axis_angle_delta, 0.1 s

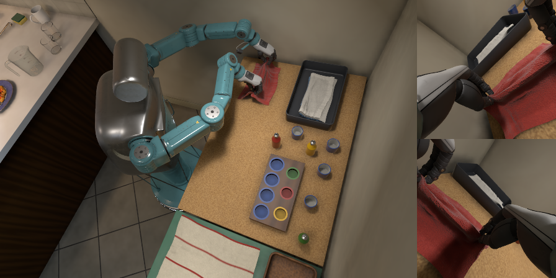R 582 97 875, 2 -2 -100, 86 -50 3, 0, tips 14 38 124, 22 50 126, 3 51 126. L 680 248 875, 5 3 -100, -87 50 -3, 2, tips 12 -37 124, 21 -54 125, 3 -55 125. Base. Camera 456 -690 1984, -11 46 -88, 97 -16 -21

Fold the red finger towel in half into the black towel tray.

right position: 0.1 -0.2 1.8; rotation: 0.04 -0.82 0.57 1.4; thumb: 0.5 3.2 -1.5; index: -0.3 -2.2 -1.1; middle: 0.2 -1.1 -0.6
left position: 0.0 0.0 1.9; rotation: -0.32 -0.71 0.63 1.3; gripper: 0.0; thumb: 0.7 -3.0 -1.4; index: -0.2 2.0 -0.9; middle: 0.2 1.1 -0.5
base: 0.0 0.0 0.0
